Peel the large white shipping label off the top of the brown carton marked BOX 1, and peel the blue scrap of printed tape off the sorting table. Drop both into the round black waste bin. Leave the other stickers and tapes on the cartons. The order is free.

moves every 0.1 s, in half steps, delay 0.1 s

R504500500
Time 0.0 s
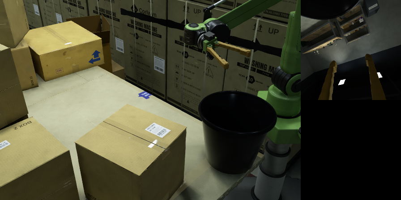C533 R581624510556507417582482554096e675572603

R497502490501498508500
R486508477500494522500
R475516462499490536500
R467524452499486546497
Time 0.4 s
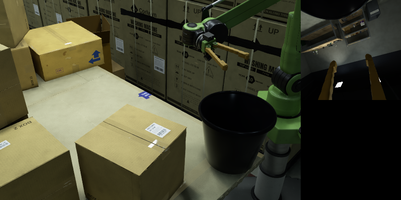C533 R579626507557513419582492557096e673572602

R464528450498484552500
R462530451496482554500
R467528454496478554500
R467528458496476552500
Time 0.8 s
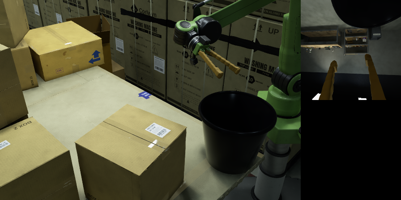C533 R570632496559534427570524567093e663573598

R467526462494474551500
R469524464491472549496
R467524464493470549500
R468524466493468547495
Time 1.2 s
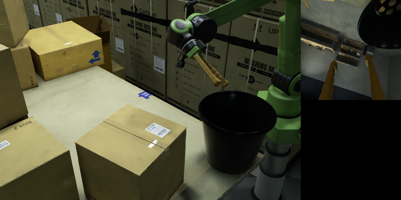C533 R563639488557553437540549577093e655575592

R470522470491466545500
R470522472491464545500
R468520474491462543500
R468520474493462541500
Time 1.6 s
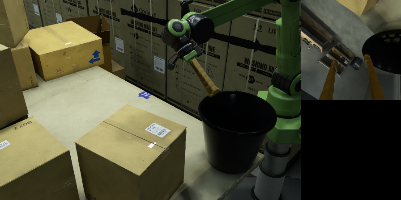C533 R555644481552568448499561579088e648578586

R468520476493460541500
R470518478493458539496
R468518478493458537500
R467518480493456537496
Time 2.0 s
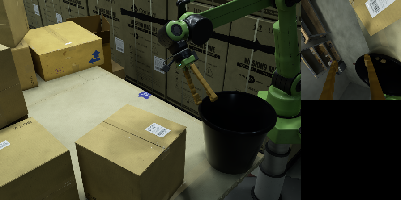C533 R547649476545580460457559569084e642581579

R469516482494454534500
R469514482494454532500
R467514482494452532500
R469512484496452530497
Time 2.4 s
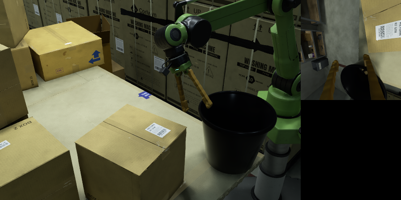C533 R539653472536588470423546545083e637584573

R469512484498452528500
R467514484498450528500
R467514486498448526500
R469512488498448524496
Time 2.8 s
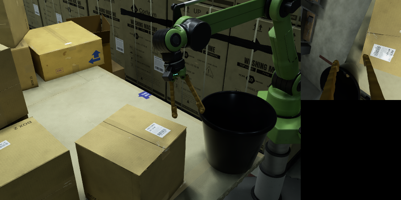C533 R532656469526595481405529510080e632588567

R465512488500448524500
R467512488502448524500
R469514486502446522500
R467514488503446520495
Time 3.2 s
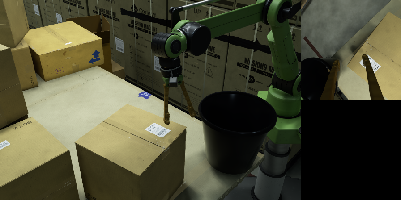C533 R524659466516598490405512471076e629592562

R465516490503446520500
R465520490503446518496
R470522494505452516500
R476524496505460514497
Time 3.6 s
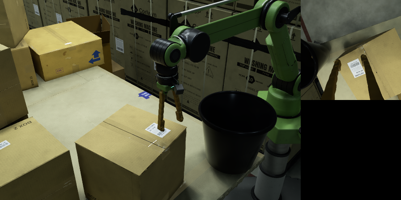C533 R516663464506600497424502435068e625595557

R486524497503470510500
R492524499502482506500
R494520498502490502500
hold
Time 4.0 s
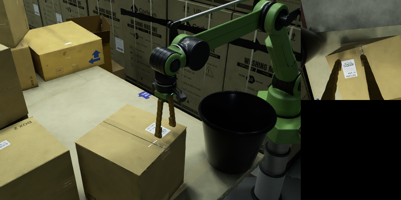C533 R512669464500600500438500422065e624597555

hold
hold
hold
hold
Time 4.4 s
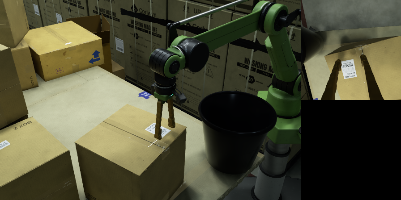C533 R512670464500600500439500421065e624597555

hold
R506496500
hold
hold
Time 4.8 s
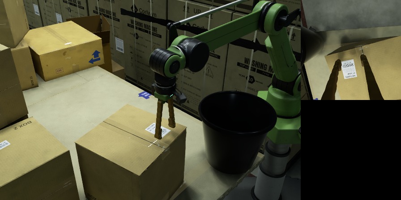C533 R512670464500600500439500421065e624597555

hold
hold
R504498504
R507502508
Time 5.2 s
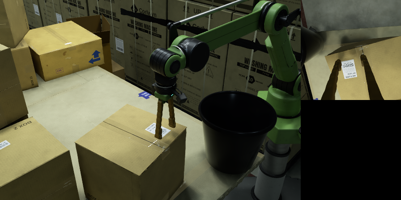C533 R512670464500600500439500421065e624597555

R507504510
R507504510
R505504510
R505502510
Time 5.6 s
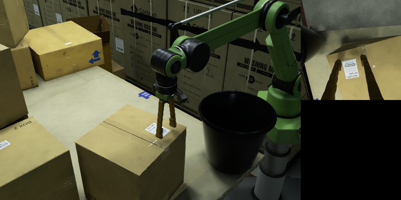C533 R513671466500600500439500421065e625596557

R507502508
R507502508
R507504510
R504506506
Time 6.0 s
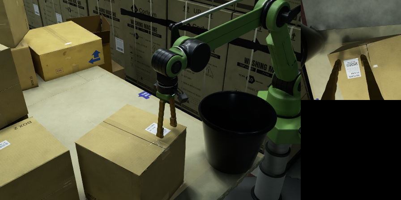C533 R514672468500600500439500421065e626595558

R504506502
R502506500
R502504500
R502504500
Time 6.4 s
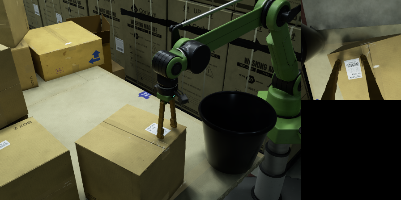C533 R514674469500600500439500421065e627594559

R504504498
R504504500
R502504500
R502504500
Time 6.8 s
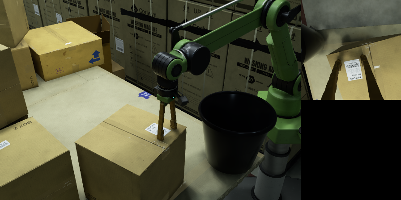C533 R514675469500600500439500421065e627594558

R502506500
R502498500
hold
hold
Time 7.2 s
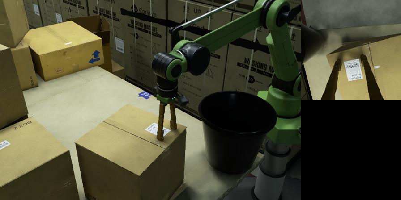C533 R514675469500600500439500421065e626594558

hold
hold
hold
R504500498
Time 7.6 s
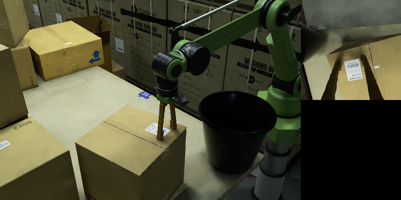C533 R514675469500600500439500421065e626594558

R504502498
R504502498500500500487
R504504498
hold
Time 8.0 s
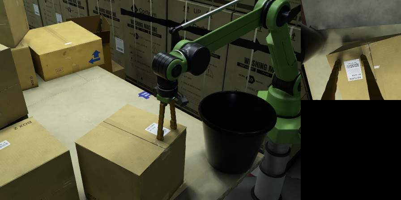C533 R514675469500600500439500421065e626594558

hold
R502506500
hold
hold
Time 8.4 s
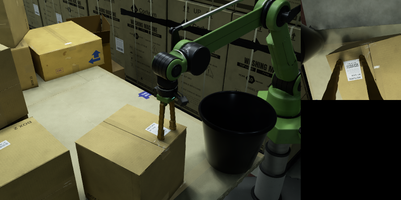C533 R514675468500600500439500421055e626594558

hold
R504506500500500500495
hold
hold
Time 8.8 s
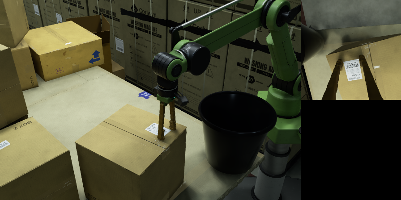C533 R514675469500600500439500421055e627594558

hold
hold
hold
R502498500
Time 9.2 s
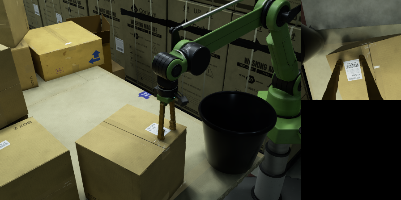C533 R514675468500600500439500421055e626594558

R504496496500502500500
R503496490500504502500
R503496484500506502500
R502496476500508500500
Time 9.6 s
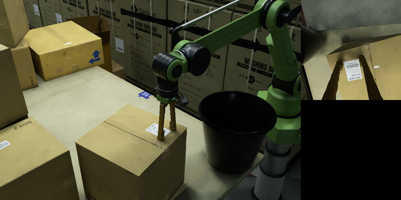C533 R514675467500600500437500422055e626595558

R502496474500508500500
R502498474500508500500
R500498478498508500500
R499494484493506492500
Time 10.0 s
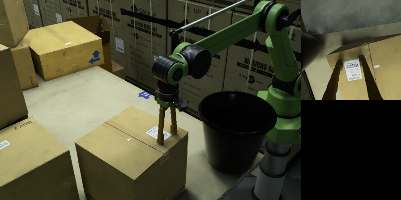C533 R514675461500600500432500427055e625597554

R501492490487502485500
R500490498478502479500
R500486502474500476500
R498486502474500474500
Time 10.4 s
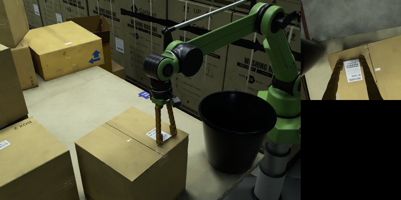C533 R513674460512599488430500428054e621599555

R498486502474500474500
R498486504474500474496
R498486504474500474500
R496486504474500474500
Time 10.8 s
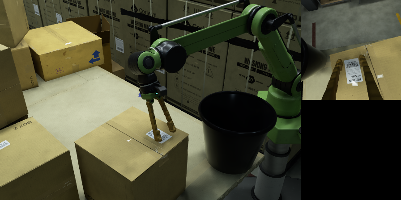C533 R512671461531590470430500428056e615602558

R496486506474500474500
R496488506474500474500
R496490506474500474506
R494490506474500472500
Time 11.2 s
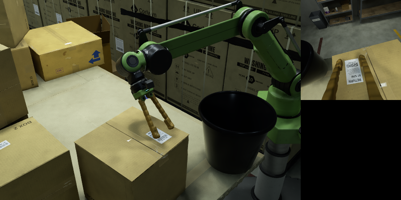C533 R511669462547575454430500428056e608605562

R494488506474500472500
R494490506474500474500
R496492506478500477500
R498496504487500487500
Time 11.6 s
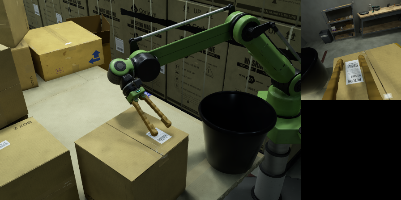C533 R510667463560554441430500429052e601610564

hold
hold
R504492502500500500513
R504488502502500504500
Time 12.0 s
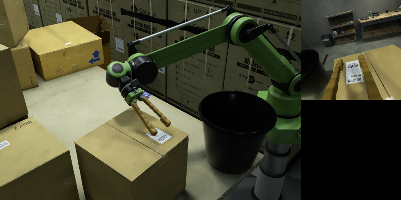C533 R509667464562550439430500429052e599612565

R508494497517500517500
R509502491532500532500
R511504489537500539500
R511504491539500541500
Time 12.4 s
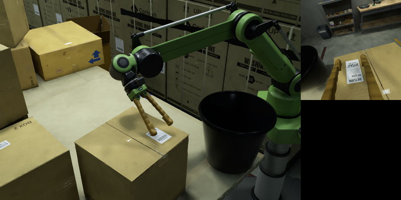C533 R510667463553568449430500428065e603609564

R509504491539500541500
R511504491539500539500
R510502493539502539500
R510502493539502541500
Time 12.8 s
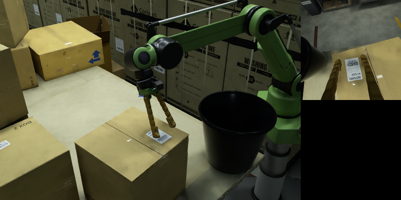C533 R512668461529592472430500428065e613602560

R512502493539500541500
R510502493537500537500
R506500494524500524500
R504498498
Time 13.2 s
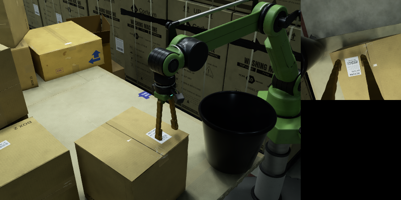C533 R513669460502600498430500428065e623598554

hold
hold
hold
hold
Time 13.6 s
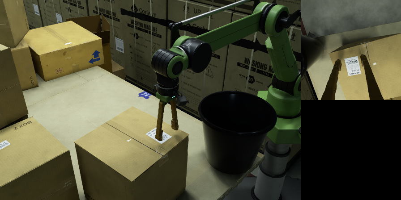C533 R513669460500600500430500428065e624598553

R502500500
R502506500
R502510500
R502510498
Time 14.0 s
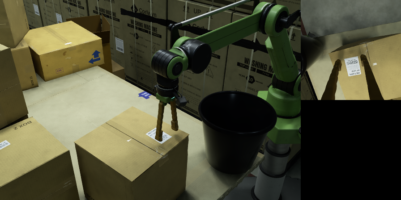C533 R513670460500600500430500428065e624598553

R502508498
R502508498
R502508498
R502508498
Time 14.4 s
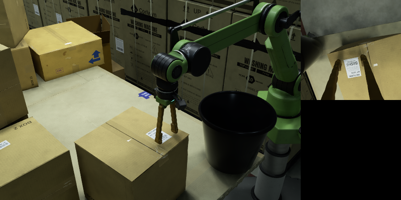C533 R513672460500600500430500428065e624598553

R502508500
R504506500
R504504500
R502504500
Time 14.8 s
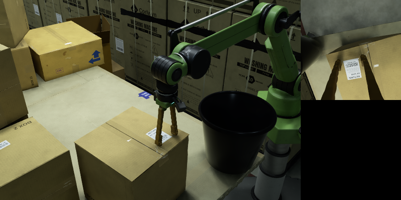C533 R513674460500600500430500428065e624599553

R502504500
R502504500
R504504500
R502498502
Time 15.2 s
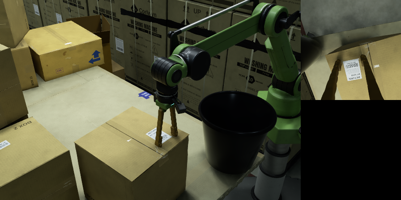C533 R513675460500600500430500428065e623599553

R504498500
hold
hold
R502498500
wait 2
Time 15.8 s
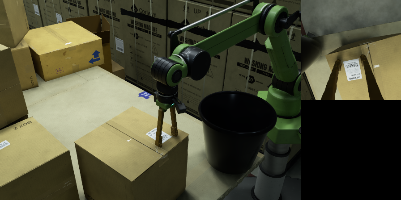C533 R513675460500600500430500428065e624599553

R502500498
R502504498500500500487
hold
R502506498
hold
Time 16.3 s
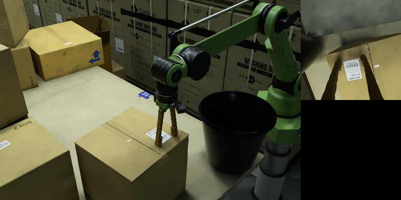C533 R513675460500600500430500428065e623599553

hold
hold
R502506500
hold
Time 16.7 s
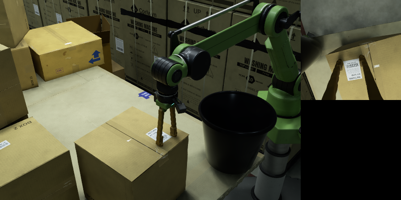C533 R513675460500600500430500428056e623599553

R502506498500500500495
hold
hold
hold
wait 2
